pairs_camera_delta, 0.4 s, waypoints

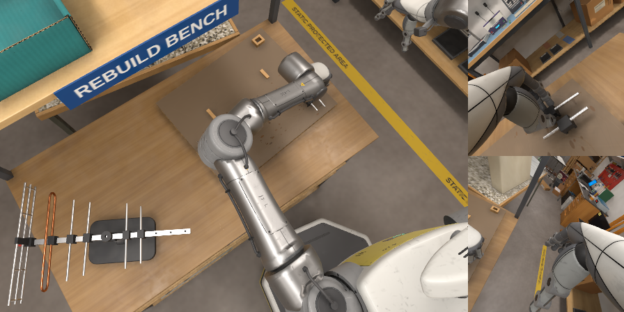R 443 -348 975, 0 30 95, -39 -88 28, 104, tips 9 -10 133, 25 112 135, 7 113 135, -11 113 131. L 268 -221 1172, 0 30 95, -84 51 -16, 14, tips 16 -35 135, 26 -66 136, 7 -65 136, -11 -43 71. Base. Camera 1098, 0 -30 -95

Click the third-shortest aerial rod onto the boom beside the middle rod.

R: position x=+0 y=+0 z=+0 rotation rx=+0.0 ry=+0.1 rz=+0.0 | L: position x=-3 y=-3 z=-16 rotation rx=-0.1 ry=+0.0 rz=+0.0 grip=-14 thumb thumb_x=+2 thumb_y=-26 thumb_z=-10 index index_x=-2 index_y=+12 index_z=-5 middle middle_x=-1 middle_y=+12 middle_z=-6 ring ring_x=+0 ring_y=+0 ring_z=-5 | base forward=+0 left=+0 turn_left=+0.0
